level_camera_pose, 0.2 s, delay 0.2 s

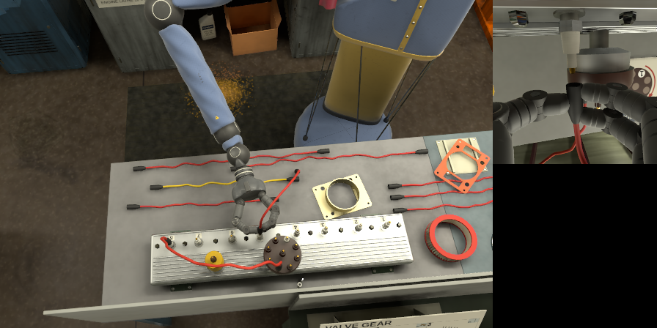R 7 1198 312, 26 6 -96, 96 -11 26, 9, tips 0 -17 158, 15 15 159, -15 16 159. Base. Camera 1350, -3 91 41, 100 3 0
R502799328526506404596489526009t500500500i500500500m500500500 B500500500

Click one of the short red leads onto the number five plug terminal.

R502800328526506404596489526000t500520488i500481488m500481489
